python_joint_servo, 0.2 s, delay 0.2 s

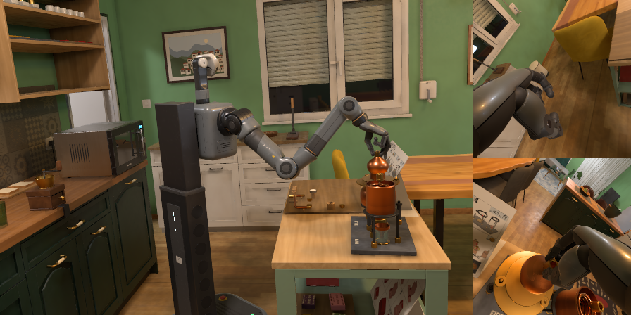R joints 11 40 52 102 13 -102 12, 351 -713 1098, 2 0 -100, 54 -84 2, 13, tips 17 30 123, 25 59 125, 6 60 124, -13 42 57. L joints 10 37 10 126 39 -97 13, 522 350 1056, 0 0 -100, -100 9 0, 17, tips 17 -23 108, 26 -69 109, 6 -44 75, -13 -40 67. Torso joints 699. Base. Camera -1165 -1654 1464, 63 75 -20, 75 -65 -8
right.servo_j([0.187, 0.701, 0.902, 1.782, 0.227, -1.778, 0.217])
right.gripper.move(0.013)
right.move_thumb(0.017, 0.030, 0.123)
right.move_index(0.025, 0.059, 0.125)
right.move_middle(0.006, 0.060, 0.124)
right.move_ring(-0.013, 0.042, 0.057)
left.servo_j([0.179, 0.654, 0.171, 2.199, 0.686, -1.693, 0.231])
left.gripper.move(0.017)
left.move_thumb(0.017, -0.023, 0.108)
left.move_index(0.026, -0.069, 0.109)
left.move_middle(0.006, -0.044, 0.075)
left.move_ring(-0.013, -0.040, 0.067)
torso.move(0.699)
base.move(0.000, 0.000, 0.000)

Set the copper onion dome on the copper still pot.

right.servo_j([0.178, 0.687, 0.903, 1.784, 0.223, -1.764, 0.216])
right.gripper.move(0.000)
right.move_thumb(0.023, 0.069, 0.103)
right.move_index(0.023, 0.037, 0.115)
right.move_middle(0.006, 0.041, 0.114)
left.servo_j([0.178, 0.654, 0.172, 2.199, 0.687, -1.692, 0.230])
left.move_ring(-0.013, -0.040, 0.066)
